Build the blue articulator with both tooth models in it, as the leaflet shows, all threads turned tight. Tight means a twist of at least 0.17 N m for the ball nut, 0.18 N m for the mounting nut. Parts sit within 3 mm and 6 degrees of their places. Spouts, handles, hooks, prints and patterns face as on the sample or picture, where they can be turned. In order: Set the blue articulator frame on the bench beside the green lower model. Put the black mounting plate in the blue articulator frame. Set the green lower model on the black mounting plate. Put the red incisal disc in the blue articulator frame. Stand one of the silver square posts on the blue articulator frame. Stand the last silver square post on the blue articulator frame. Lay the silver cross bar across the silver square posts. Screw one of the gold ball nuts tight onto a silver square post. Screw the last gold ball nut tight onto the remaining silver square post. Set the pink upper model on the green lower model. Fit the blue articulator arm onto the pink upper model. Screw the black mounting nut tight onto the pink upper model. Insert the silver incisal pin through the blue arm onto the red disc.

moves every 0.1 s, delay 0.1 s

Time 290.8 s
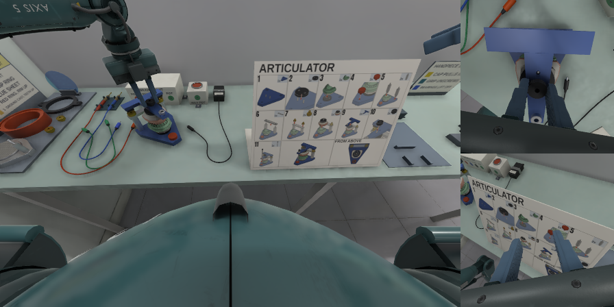C552 R586524329455570555577500563044e633531244 L438569354501600501591499542025e394510293 E500552

L500500500500557501500
L500500500500556501500e500503501
L500500500500553500500
L500500500500541500500
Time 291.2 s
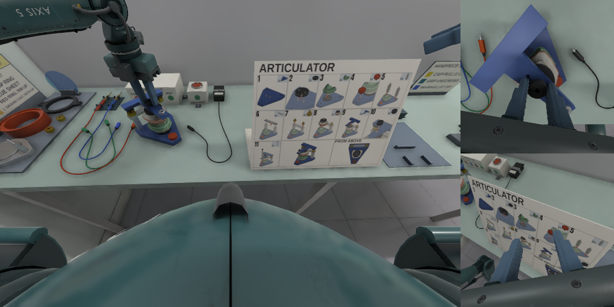C552 R586524329455570555577500563044e633531244 L438569354501600501592500461025e393513293 E500552

L500500500500527500500
L500500500500520500500
L500500500500518500500
L500500500500518500500
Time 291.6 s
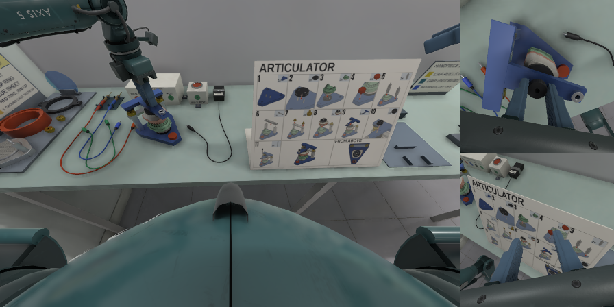C552 R586523329455570555577500563044e633531244 L438569354501600501573500432025e392514293 E500552

L500500500500519500500
L500500500500518500500
L500500500500518500500
L500500500500519500500
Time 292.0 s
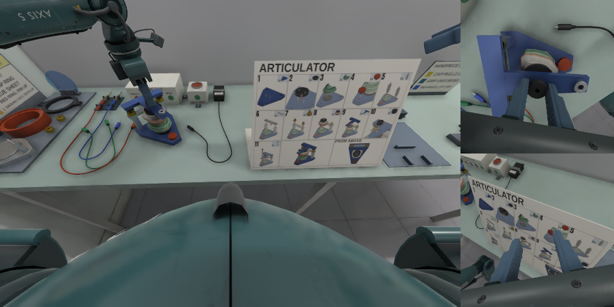C552 R586523329455570555577500563044e633531244 L438569354501600501551500414025e392515293 E500552

L500500500500519500500e501498500
L500499500500518501500
L500499500500518501500
L500499500500519500500
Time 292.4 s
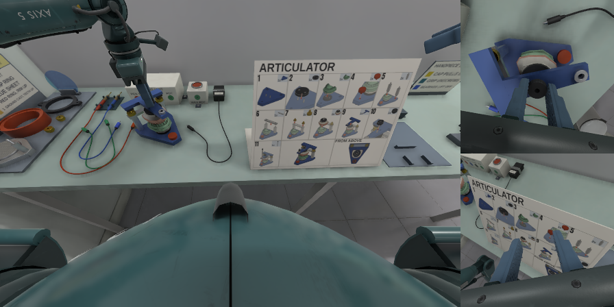C552 R586523329455570555577500563044e633531244 L438569354500600501526501403025e392515294 E500552

L500499500500519500500
L500499500500518500500
L500499500500518500500
L500499500500518500500
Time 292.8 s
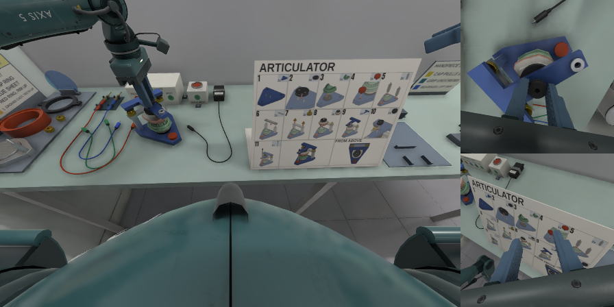C552 R586523329455570555577500563044e633531244 L438569354501600501498501400025e392516294 E500552

L500499500500521500500
L500499500500534500500
L500499500500548500500e500502501
L500499500500555500500
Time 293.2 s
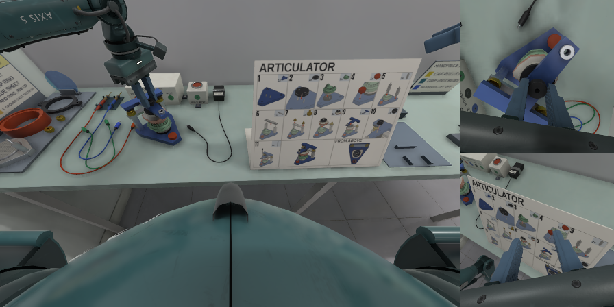C552 R586523329455570555577500563044e633531244 L438569354501600501451501413025e392517294 E500552

L500499500500557500500
L500499500500556501500
L500499500500557501500e501500501
L500499500500557500500
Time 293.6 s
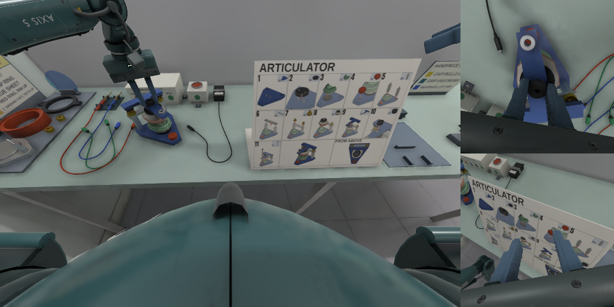C552 R586523329455570555577500563044e633531244 L438569354501600501402501479025e391519294 E500552

L500499500500553500500
L500500500500532501500
L500500500500512501507
hold
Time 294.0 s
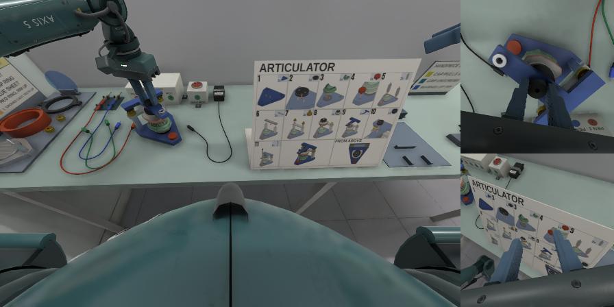C552 R586523329455570555577500563044e633531244 L438569354501600501404500529029e391520294 E500552

hold
hold
L500500500500496500500
L500500500500478500500
L500500500500459500500
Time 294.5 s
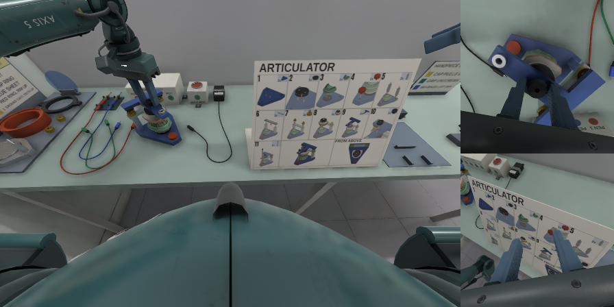C552 R586523329455570555577500563044e633531244 L438569354500600501403500523032e391520294 E500552

L500500500500450499500e501496500
L500500500500448499500
L500500500500448500500
L500500500500449500500e501495499
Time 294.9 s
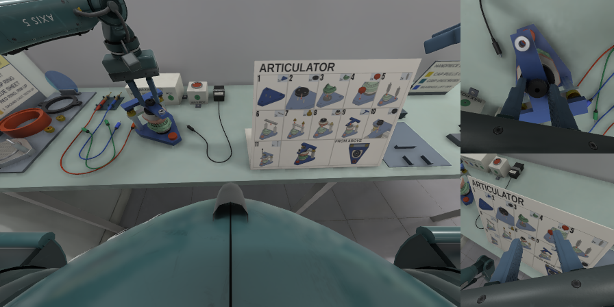C552 R586523329455570555577500563044e633531244 L438569354501600501413501451032e392518294 E500552

L500500500500448500500
L500500500500448500500
L500500500500447500500
L500500500500450500500e500494498
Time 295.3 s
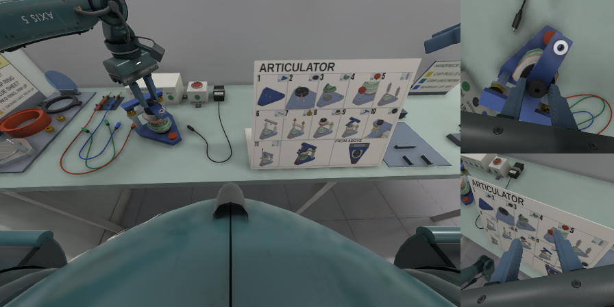C552 R586523329455570555577500563044e633531244 L438569354500600501472501404032e392517294 E500552

L500500500501463500500
L500500500501475500500
L500501500500481500500
L500500500500483499500
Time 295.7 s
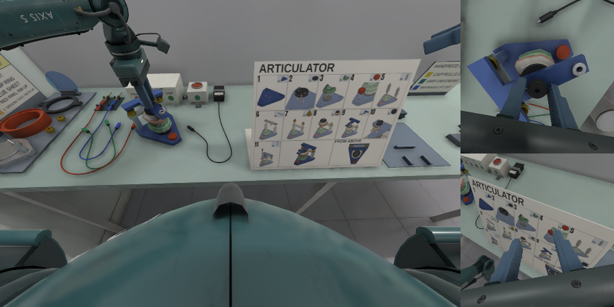C552 R586524329455570555577500563044e633532244 L438569354500600501522501402032e392516294 E500552

L500500500500483500500
L500500500500483500500
L500500500500483500500
L500500500500483500500
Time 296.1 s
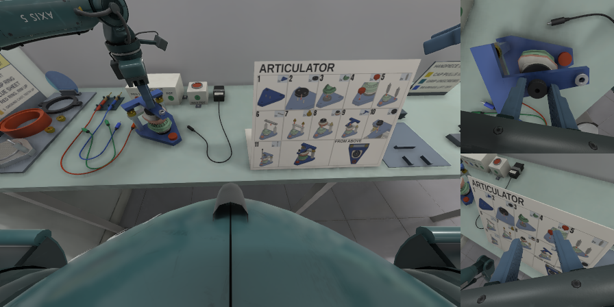C552 R586524329455570555577500563044e633532244 L438570354500600501546500411032e392515294 E500552

L500500500500483500500
L500500500500483500500
L500500500500483500500e501495498
L500500500500481500500
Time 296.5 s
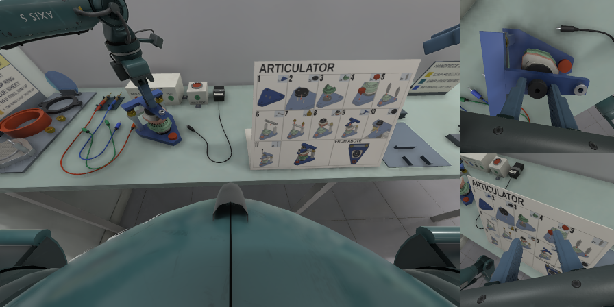C552 R586524329455570555577500563044e633532244 L438570354500600501568500426032e393514293 E500552

L500499500500469500500
L500500500500456500500
L500500500501449500500
L500500500501447500500
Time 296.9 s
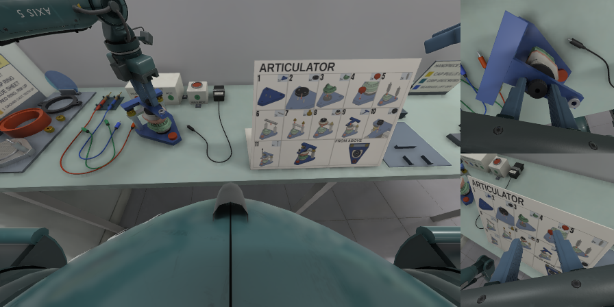C552 R586523329455570555577500563044e633531244 L438569354500600501595500470032e393512293 E500552

L500500500500447500500e502492498
L500500500500448500500
L500499500500448500500
L500500499500448499500
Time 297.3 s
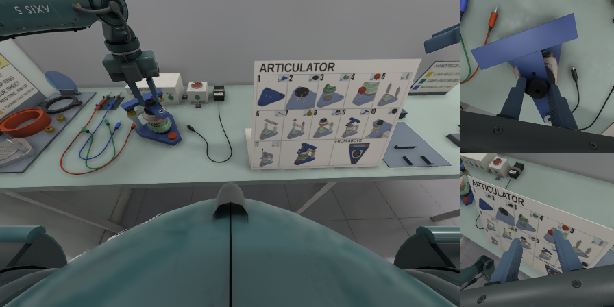C552 R586523329455570555577500563044e633531244 L438569354500600501589499546032e394510293 E500552

L500500500500448500500e502493498
L500500500500447500500
L500500500500447500500
L500500500500448500500
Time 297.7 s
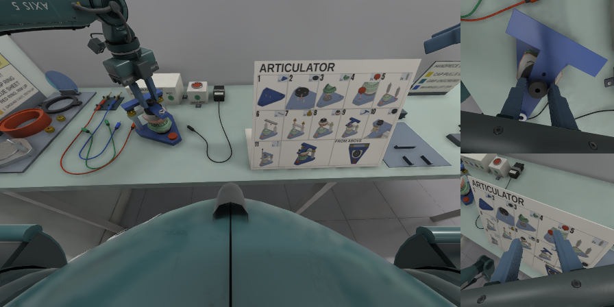C552 R586523329455570555577500563044e633531244 L438569354501600501531499595032e395507292 E500552

L500500500500448500500e504491498
L500500500500452500500
L500500500500469500500
hold
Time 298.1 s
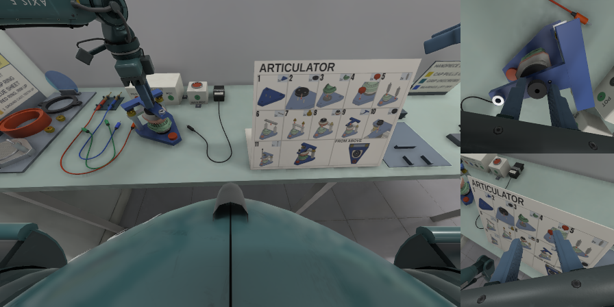C552 R586523329455570555577500563044e633531244 L438569354501600501461500592032e396504292 E500552

hold
hold
L500500500500500500483
L500500500
hold
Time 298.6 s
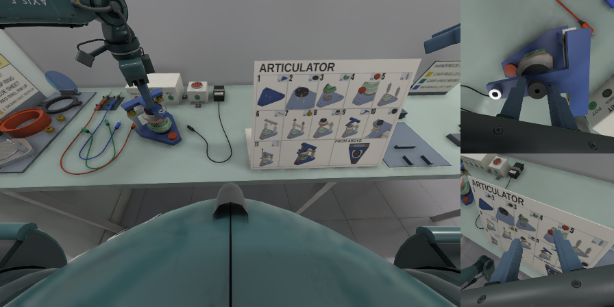C552 R586523329455570555577500563044e633531244 L438569354501600501457500590027e396504292 E500552

hold
hold
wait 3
L500500500500522500500
L500500500500545500500
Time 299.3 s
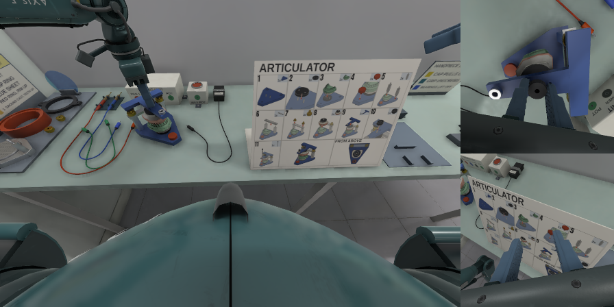C552 R586523329455570555577500563044e633531244 L438569354501600501460500592024e396505292 E500552

L500500500500553500500
L500500500500554500500e497505500
L500500500500554500500
L500500500500554500500
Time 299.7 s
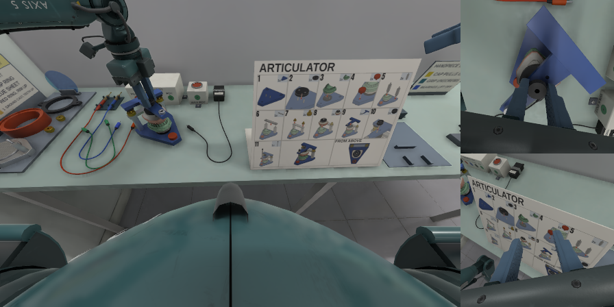C552 R586523329455570555577500563044e633531244 L438569354501600501537499593024e395508292 E500552

L500500500500554500500
L500499500500553500500
L500499500500553500500e499504501
L500499500500554500500
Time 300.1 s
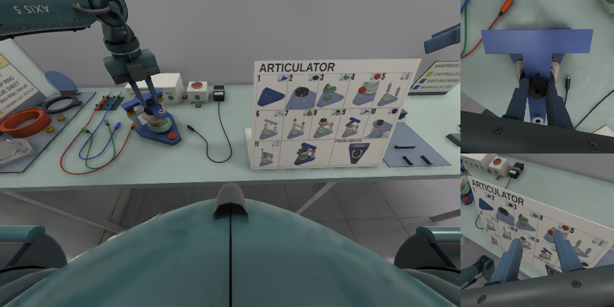C552 R586523329455570555577500563044e633531244 L438569354501600501592499539024e393511293 E500552

L500499500500555500500
L500499500500553501500
L500499500500554501500
L500499500500553500500e499502500
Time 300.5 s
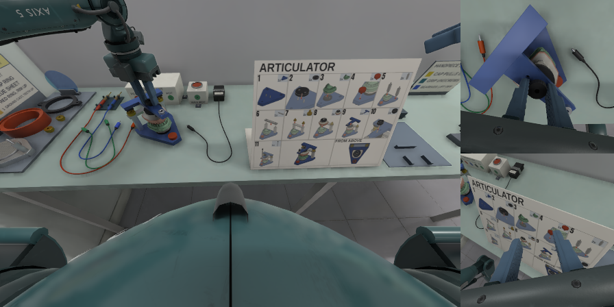C552 R586523329455570555577500563044e633531244 L438569354501600501592500461024e393514293 E500552

L500499500500554500500
L500499500500554501500
L500499500500554501500
L500499500500554500500
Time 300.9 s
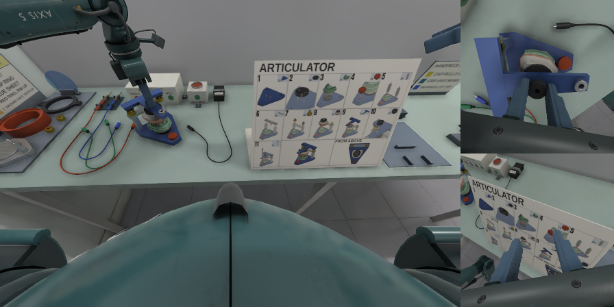C552 R586523329455570555577500563044e633531244 L438569354501600501535500406024e392516294 E500552

L500499500500554500500e499502500
L500499500500555500500
L500499500500554501500
L500499500500552500500
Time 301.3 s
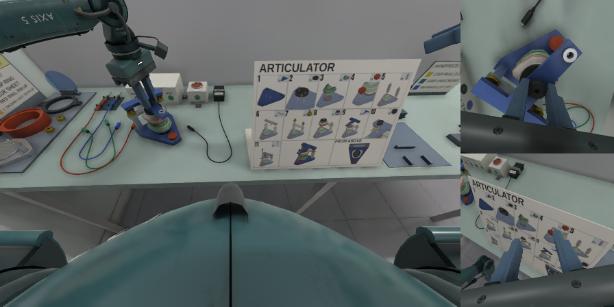C552 R586523329455570555577500563044e633531244 L438570354501600500457501410024e392518294 E500552

L500499500500543500500
L500499500501533500500e500499500
L500501500501526500500
L500504500500521500500
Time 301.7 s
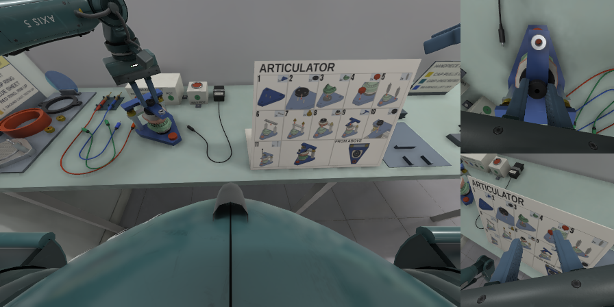C552 R586524329455570555577500563044e633531244 L438570354501600501414501449024e391518294 E500552

L500506501500517500500
L501508501500513500500
L501508500500509500500
L500508500500506500500
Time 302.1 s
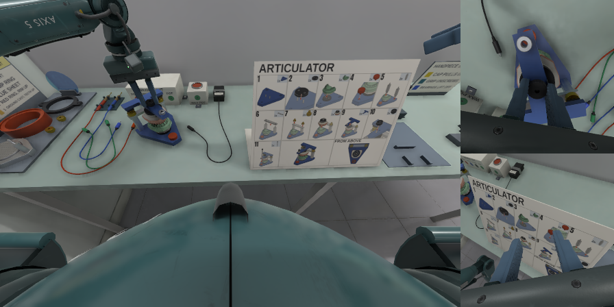C552 R586524329455570555577500563044e633532244 L438570354501600501405501468024e392519295 E500552

L500508500500505500500
L500508500500504500500
L501508501500504500500
L501508501500504500500
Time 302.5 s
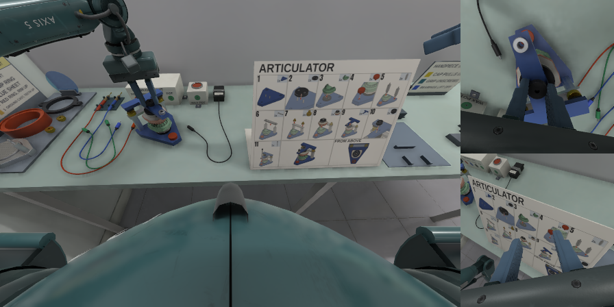C552 R586524329455570555577500563044e633532244 L438570354501600501404501473024e391519295 E500552

hold
hold
hold
hold
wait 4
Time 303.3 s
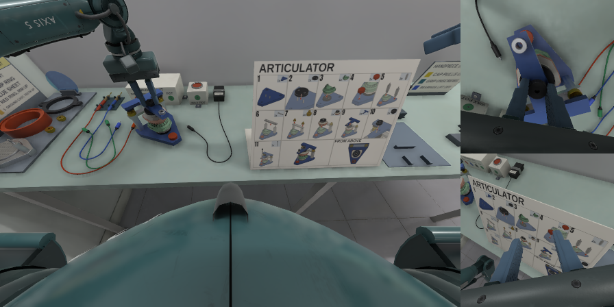C552 R586523329455570555577500563044e633532244 L438570354501600501403501475024e391519295 E500552

hold
L500506500500500500500
L500504500500498500500
L501502500500497500500
L501500499500496500500
L500500499
hold
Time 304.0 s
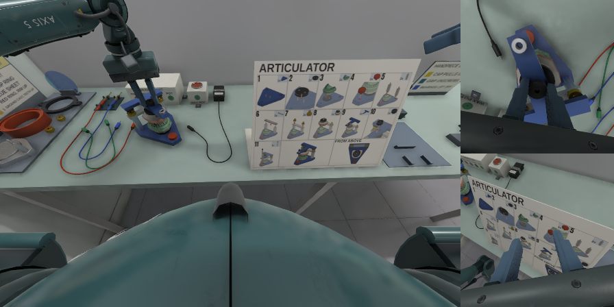C552 R586523329455570555577500563044e633531244 L438570354501600501404501472024e391519294 E500552

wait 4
L499500499
hold
hold
hold
L499500500499499500513
hold
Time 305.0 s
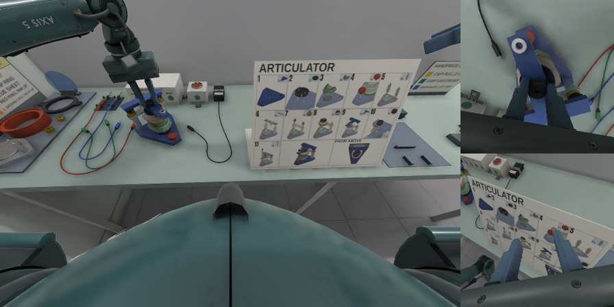C552 R586524329455570555577500563044e633531244 L438570354501600501404501471027e391519294 E500552

hold
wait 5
L501500500
hold
hold
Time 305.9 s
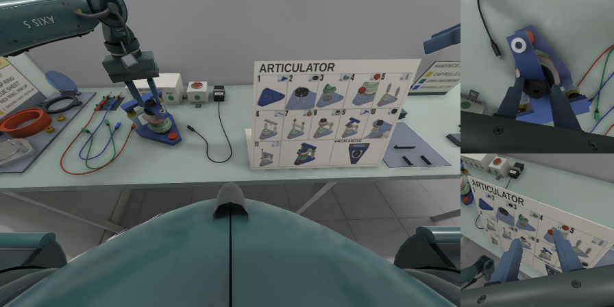C552 R586524329455570555577500563044e633531244 L438570354501600500404501471037e391519294 E500552

hold
R506497504500502500488 L500496500
R513494510500506500500 L500491500
R524492519501511501500 L500487500501498500500
R535492526502515501500 L499485500502495499500
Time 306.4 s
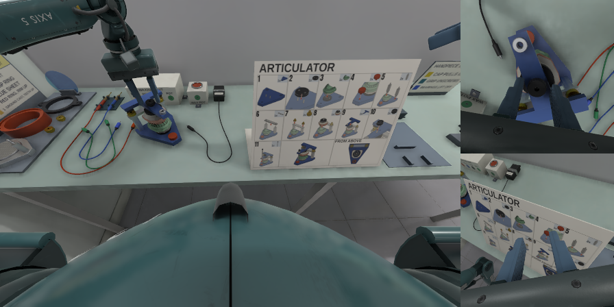C552 R590522332458570558581500559032e632531246 L438567354501600501404501471037e392518294 E500552

R542496531502518501500 L497485499503491497500
R545501533502519501500 L496488497504487496500
R546506533502520500500 L495491496504484495500
R546509533502520500500 L495492496504483495500
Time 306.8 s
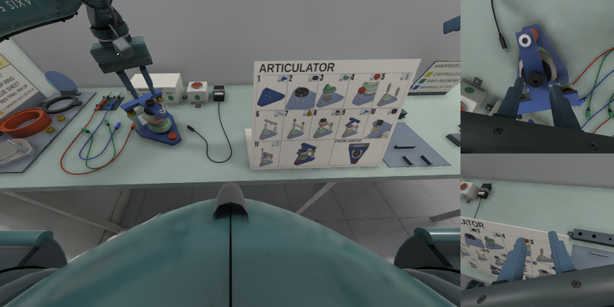C552 R608521345474568569594501535032e632530249 L437561353505600506410507456037e388517290 E500552

R545513532502520500500e498496507 L494493496504483494500
R545517531502520500500 L493494496503483494500
R544519530502519500500 L493494495502483494500e489499486
R543524530502520500500 L494494495503483494500e489499485
